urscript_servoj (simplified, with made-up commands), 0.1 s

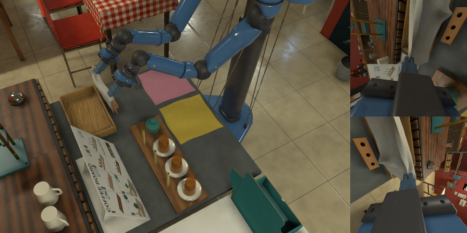R joints -12 31 88 -8 -74 -80, 745 -106 1009, 72 1 -70, 69 1 72, 2. L joints -17 33 86 -13 -75 -74, 739 63 1010, 72 1 -70, -70 -1 -72, 2. Torso joints 668. Base. Camera 949 1028 2130, -30 -51 -81, -88 47 3
right: servoj([-0.2102, 0.5491, 1.5303, -0.1462, -1.2894, -1.3924])
right: rq_move(249)
left: servoj([-0.3021, 0.5679, 1.5016, -0.2354, -1.3037, -1.2863])
left: rq_move(250)
set_torso([0.668])
set_base([0.000, 0.000, 0.0000])

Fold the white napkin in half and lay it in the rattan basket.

right: servoj([-0.2010, 0.6285, 1.3734, -0.1537, -1.1681, -1.3872])
right: rq_move(248)
left: servoj([-0.2803, 0.6458, 1.3461, -0.2370, -1.1806, -1.2815])
left: rq_move(255)
set_base([0.000, 0.000, -0.0003])
